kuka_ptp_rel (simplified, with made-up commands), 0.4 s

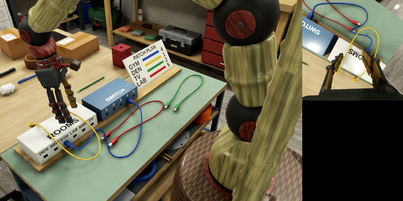R joints -14 18 27 87 -3 56 -16, 574 124 121, -13 -8 -99, -53 85 0, 68. Torso joints 128. Base. Camera -49 496 670, 48 -64 -60, -79 -61 0

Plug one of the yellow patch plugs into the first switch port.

PTP_REL {A1 4.42, A2 14.43, A3 -5.92, A4 -15.98, A5 3.20, A6 11.98, A7 17.04}
